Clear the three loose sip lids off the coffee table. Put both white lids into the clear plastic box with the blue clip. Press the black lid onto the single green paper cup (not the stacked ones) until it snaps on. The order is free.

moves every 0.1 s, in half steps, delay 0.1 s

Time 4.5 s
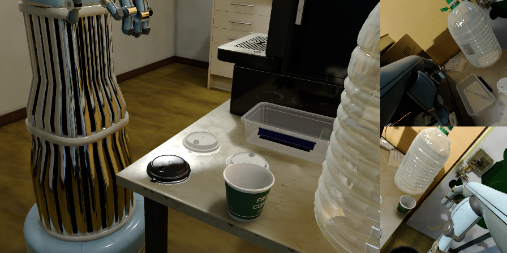C525 R470524385500600500585500448108t516523626i525655627m507655627r489656622l472656603e362483410 L525514475500600500415500552108t516477626i525345627m506345627r489344622l472344603e524483563

hold
R500504500 L500504500e497516496
R500516500e500520500 L500516500e495542495
R500530500e502538500 L500530500e495566493
R500542502e502548500 L500544500e494580491
R500552502e502554502 L500554500e492586491
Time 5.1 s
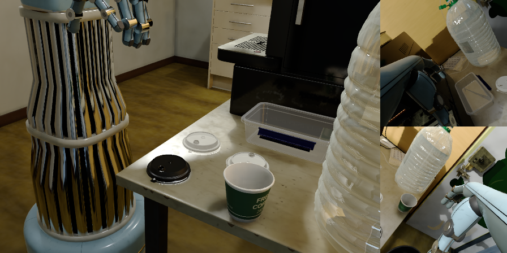C525 R470529385500600500585500448108t516523626i525655627m507655627r489656622l472656603e362487410 L525519475500600500415500552108t516477626i525345627m506345627r489344622l472344603e523491562

R500550500e502552502 L500552500e493580493
R500544500e502546500 L500542502500500500500e497568492
R500540500e502542498 L500538502e500562490
R500540500e502544498 L500542500e500566488
R500544500e502548500 L500546500e498570488
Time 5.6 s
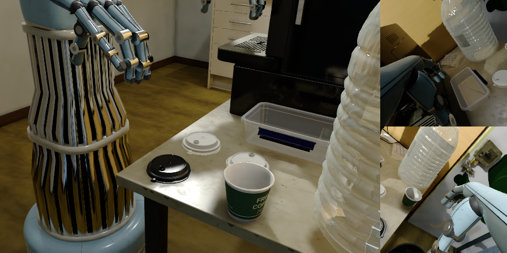C525 R470542385500600500585500448108t516523626i525655627m507655627r489656622l472656603e362501410 L525532475500600500415500552108t516477626i525345627m506345627r489344622l472344603e522512560

R498544500e502548500 L498544500e498570486
R500542502e502548500 L500542500e495570485
R500540502e502548500 L500540500e495570485
R498532500e502544500 L500530500e497566480
R498516500e502532500 L498518502e496556478
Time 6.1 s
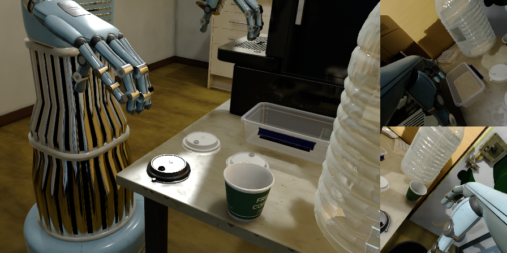C525 R470554385500600500585500448108t516523626i525655627m507655627r489656622l472656603e362514410 L525544475500600500415500552108t516477626i525345627m506345627r489344622l472344603e521531557

Re502516500 L498504502e493532485
Le495510493
hold
hold
hold
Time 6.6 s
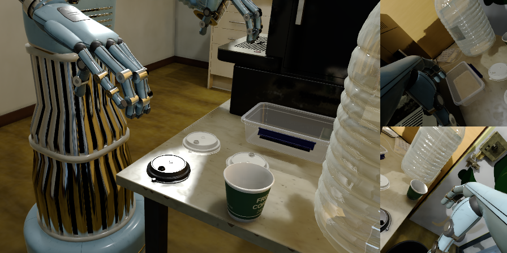C525 R470555385500600500585500448108t516523626i525655627m507655627r489656622l472656603e362518410 L525544475500600500415500552108t516477626i525345627m506345627r489344622l472344603e520539553

R516520524500476500500t500505500i500495500m500495500r500495500l500497502 L496470499e519466491
R530540545500450500500 L493436497e543416488
R535548549500442498500t500505500i500495500m500495500l500498502 L493412497e551376489
R535546549500442498500t500504501i500497501 L493400497e545360490
R535546551500442498500t500501500i500499500r500499500e534520488 L493388495500500500500e531352493
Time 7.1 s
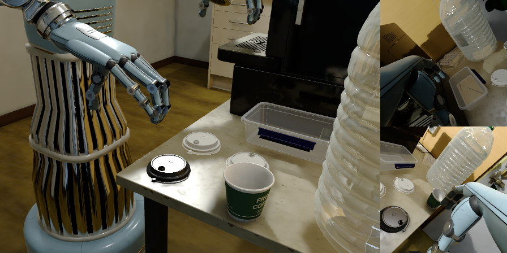C525 R476563394500600500598500480105t516528626i525650627m506650627r489651622l472654605e364518409 L524530474500600500415500552108t516477626i525345627m506345627r489344622l472344603e527523551

R535546549502442498500e545538492 L491384495e516348497
R535546549502442498500e556552494 L491384495e503356506
R533546549500442498500 L491392497e492370512
R530538543500452500500 L493406497e486392511
R524526534502464500500 L494424499e482416511
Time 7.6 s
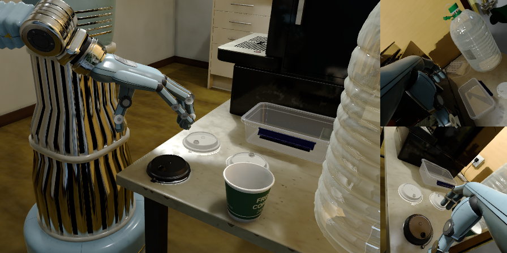C525 R486576407500600500594500534104t516529626i525649627m506650627r489650622l472653605e377528407 L522500473500600500415500552108t516477626i525345627m506345627r489344622l472344603e530484551

R512516520502480498500 L496456501e487452508
R503506508 Le494484503
hold
hold
hold
hold
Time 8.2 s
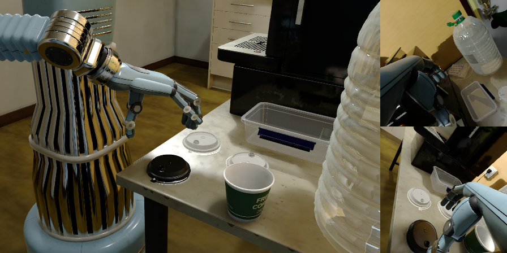C525 R489579410501600501589499545104t516529626i525649627m506650627r489650622l472653605e384533407 L521493473500600500415500552108t516477626i525345627m506345627r489344622l472344603e528473553

R511528502498494500500
R521556504498488500500
R521568504500488500500
R515566503500492500500
R508552501500496500500 L498498500
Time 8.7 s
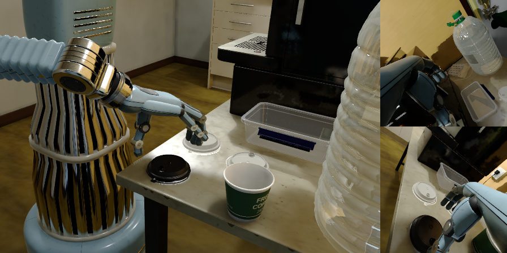C525 R492591411501600501586499552104t516529626i525649627m506650627r489650622l472653605e390539408 L521493473500600500415500552108t516477626i525345627m506345627r489344622l472344603e528473553

R502536500
R500520500
hold
hold
hold
R498502500
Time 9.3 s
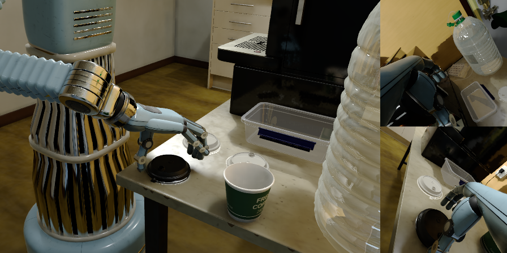C525 R493597411501600501585499553104t516529626i525649627m506650627r489650622l472653605e393543411 L521493473500600500415500552108t516477626i525345627m506345627r489344622l472344603e528473553

R500506500
R500510500
R500510500
R500512502
R500510502
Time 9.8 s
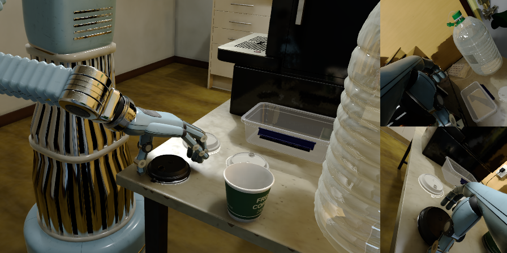C525 R493600411501600501585499552104t516529626i525649627m506650627r489650622l472653605e393544411 L521493473500600500415500552108t516477626i525345627m506345627r489344622l472344603e528473553

R500510500
R498510500
R498512500
R498514500
R498500500
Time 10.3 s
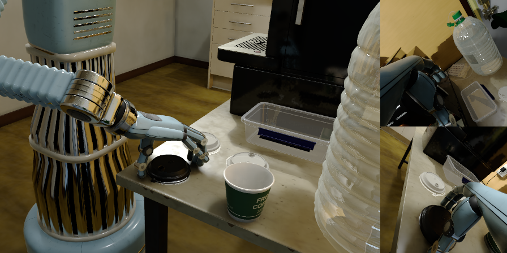C525 R493601411501600500585499552105t516528626i525649627m507650627r489650622l472653605e394545412 L521493473500600500415500552108t516477626i525345627m506345627r489344622l472344603e528473553

hold
hold
hold
R500500500
hold
R500496500t500503502i500491500m500490500r500490500l500493501
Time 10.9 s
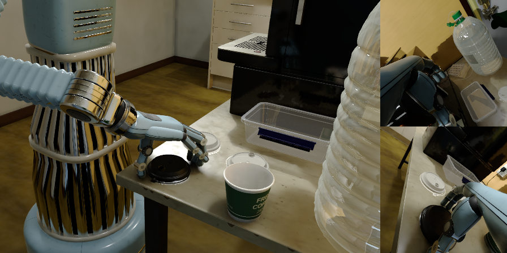C525 R493601411501600501585499553104t516528626i525649627m507649627r489650622l472653605e394545412 L521493473500600500415500552108t516477626i525345627m506345627r489344622l472344603e528473553

R500488500t500509502i500488500m500488500r500488500l500489501
R500482500t500511501i500488500m500488500r500488500l500489499
Rt500512500i500488500m500488500r500488500l500490498
Ri500495500m500495500r500495500l500494499
Ri500495500m500495500r500495500l500495500
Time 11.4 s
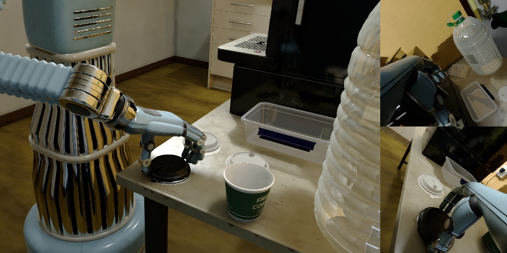C525 R493599411501600500585499552078t516539630i525633627m506633627r489634622l473638606e393544411 L521493473500600500415500552108t516477626i525345627m506345627r489344622l472344603e528473553

Rt500504498m500498500r500498500l500497500
Rt500503499
Rt500504500
Rt500501500i500499500r500494500l500495500
Ri500498500l500495500
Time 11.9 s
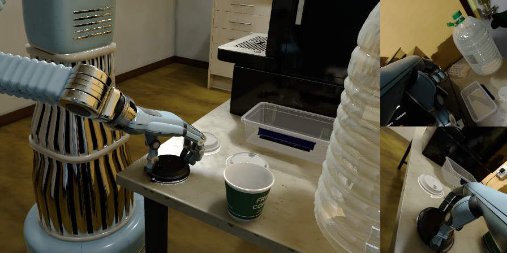C525 R493599411501600501585499552070t516545628i525631627m506631627r489631622l473633606e393544411 L521493473500600500415500552108t516477626i525345627m506345627r489344622l472344603e528473553

Rt500501500i500497500m500497500r500494500l500495500
Rl500497500
hold
hold
R493500495500506500500
R483500487500514500500
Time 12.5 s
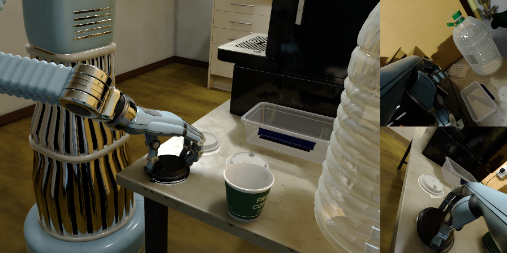C525 R493599411501600501585499552069t516544628i525630627m506630627r489624622l472627606e393544411 L521493473500600500415500552108t516477626i525345627m506345627r489344622l472344603e528473553

R476500478500520500500
R471500475500524500500
R473500476500522500500
R478500479500518500500
R485500484500514500500
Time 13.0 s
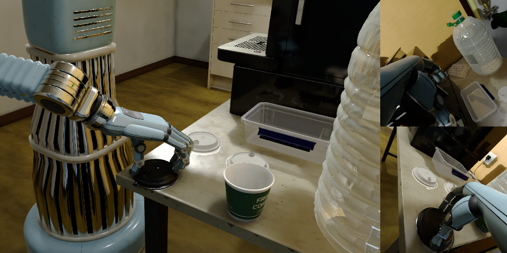C525 R486599405501600501594499535069t516544628i525629627m506629627r489624622l472627606e384542412 L521493473500600500415500552108t516477626i525345627m506345627r489344622l472344603e528473553

R490500490500510500500
hold
R498500500
hold
hold
R500486500t500501500m500499500
